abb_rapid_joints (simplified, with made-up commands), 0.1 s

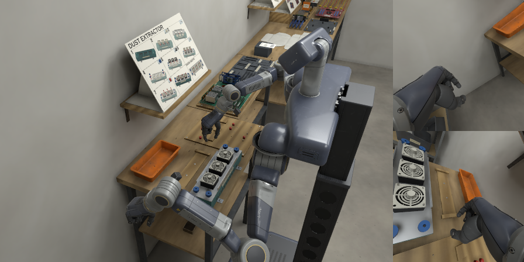R joints 60 84 -103 108 84 -43 -4, 444 -137 80, -2 1 -100, 61 79 0, 21, tips 15 22 124, 15 72 126, 7 44 73, -10 42 64, -22 39 57. L joints 93 59 -61 101 65 -84 -8, 418 465 153, -1 0 -100, -100 1 1, 11, tips 15 -29 125, 15 -65 126, 7 -44 74, -10 -40 66, -21 -39 60. Torso joints 553. Base. Camera -69 1030 1064, 36 -72 -59, -90 -45 -1
T_ROB_R: MoveAbsJ [59.8,83.8,-102.9,107.9,84.2,-43.1,-4.4], v10, fine, tool0;
T_ROB_R: g_MoveTo 21.2;
T_ROB_R: Set_thumb [14.7,21.7,124.4];
T_ROB_R: Set_index [15.0,72.0,126.0];
T_ROB_R: Set_middle [6.6,43.7,73.3];
T_ROB_R: Set_ring [-9.7,41.6,63.9];
T_ROB_R: Set_little [-21.7,39.3,57.0];
T_ROB_L: MoveAbsJ [92.9,58.9,-61.4,101.1,65.3,-83.7,-7.6], v10, fine, tool0;
T_ROB_L: g_MoveTo 10.7;
T_ROB_L: Set_thumb [15.5,-28.8,124.6];
T_ROB_L: Set_index [15.3,-65.3,125.9];
T_ROB_L: Set_middle [6.6,-43.6,73.8];
T_ROB_L: Set_ring [-10.0,-40.0,66.1];
T_ROB_L: Set_little [-21.4,-38.9,59.5];
Set_torso [553.4];
Set_base [0.0,0.0,0.0];

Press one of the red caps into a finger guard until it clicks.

T_ROB_R: MoveAbsJ [59.6,81.7,-102.0,99.9,86.9,-43.2,-10.2], v400, fine, tool0;
T_ROB_R: g_MoveTo 21.6;
T_ROB_R: Set_index [15.0,71.7,125.9];
T_ROB_R: Set_middle [6.5,43.9,73.4];
T_ROB_R: Set_ring [-9.8,41.2,64.6];
T_ROB_R: Set_little [-21.6,39.2,58.8];
T_ROB_L: g_MoveTo 10.2;
T_ROB_L: Set_thumb [16.0,-28.9,124.4];
T_ROB_L: Set_index [15.2,-65.2,125.8];
T_ROB_L: Set_middle [6.5,-43.8,74.0];
T_ROB_L: Set_ring [-10.1,-39.9,66.1];
T_ROB_L: Set_little [-20.7,-39.1,59.6];
Set_base [0.0,0.1,0.0];
